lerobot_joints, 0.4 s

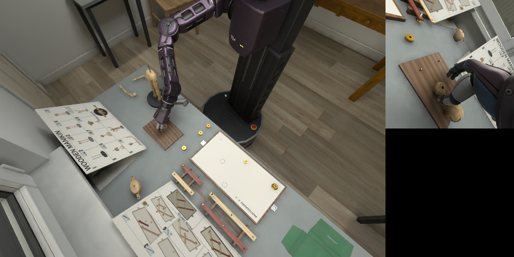R joints 82 9 -112 75 48 -46 59, 583 65 769, 7 -11 -99, 87 50 1, 49, tips 13 8 105, 20 69 105, 6 70 105, -9 34 56, -18 33 50. Torso joints 597. Base. Camera 693 535 1606, -23 -40 -89, -84 53 -2
{"j1.pos": 82.2, "j2.pos": 8.7, "j3.pos": -112.0, "j4.pos": 74.7, "j5.pos": 48.1, "j6.pos": -45.7, "j7.pos": 59.2, "grip.pos": 60, "thumb_x.pos": 13.0, "thumb_y.pos": 8.4, "thumb_z.pos": 104.7, "index_x.pos": 20.0, "index_y.pos": 69.3, "index_z.pos": 105.1, "middle_x.pos": 5.6, "middle_y.pos": 69.9, "middle_z.pos": 105.2, "ring_x.pos": -8.6, "ring_y.pos": 33.5, "ring_z.pos": 55.7, "little_x.pos": -17.7, "little_y.pos": 32.5, "little_z.pos": 49.9, "t1.pos": 596.6, "forward.pos": 0.0, "left.pos": 0.0, "turn_left.pos": 0.0}

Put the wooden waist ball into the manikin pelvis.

{"j1.pos": 81.4, "j2.pos": 8.2, "j3.pos": -113.7, "j4.pos": 73.2, "j5.pos": 47.5, "j6.pos": -43.5, "j7.pos": 59.8, "grip.pos": 54, "thumb_x.pos": 13.0, "thumb_y.pos": 11.4, "thumb_z.pos": 104.7, "index_x.pos": 20.0, "index_y.pos": 67.3, "index_z.pos": 105.1, "middle_x.pos": 5.6, "middle_y.pos": 68.0, "middle_z.pos": 105.2, "ring_x.pos": -8.6, "ring_y.pos": 34.4, "ring_z.pos": 55.2, "little_x.pos": -18.2, "little_y.pos": 32.3, "little_z.pos": 49.7, "t1.pos": 597.2, "forward.pos": 0.0, "left.pos": 0.0, "turn_left.pos": 0.0}
